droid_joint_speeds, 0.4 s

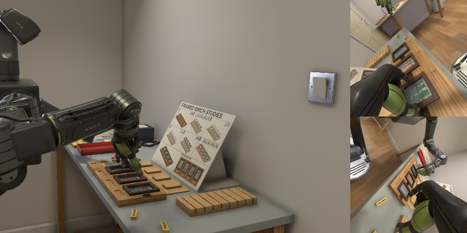R joints 99 103 -88 127 125 -68 -83, 318 -325 165, 42 4 -91, -9 100 0, 47, tips 15 4 125, 15 90 126, 6 43 74, -10 41 66, -21 39 60. L joints 54 38 -53 111 85 -78 -29, 402 67 57, 0 0 -100, -1 100 0, 37, tips 15 -10 125, 15 -82 125, 6 -44 74, -10 -40 66, -21 -39 59. Torso joints 344. Base. Camera 19 -1223 461, 42 89 -16, 91 -42 3

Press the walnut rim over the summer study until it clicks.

[0.00, 0.00, 0.00, 0.00, 0.00, 0.00, 0.00, 0.51, 0.000, 0.000, 0.000, 0.000, 0.000, 0.000, 0.000, 0.000, 0.000, 0.000, 0.000, 0.000, 0.000, 0.000, 0.000, -0.04, 0.01, -0.02, -0.01, -0.03, 0.04, -0.03, 0.61, -0.001, 0.006, -0.001, 0.000, -0.013, -0.001, 0.000, 0.000, 0.001, 0.000, 0.000, 0.002, -0.001, 0.000, 0.001, 0.000, 0.000, 0.000, 0.000]
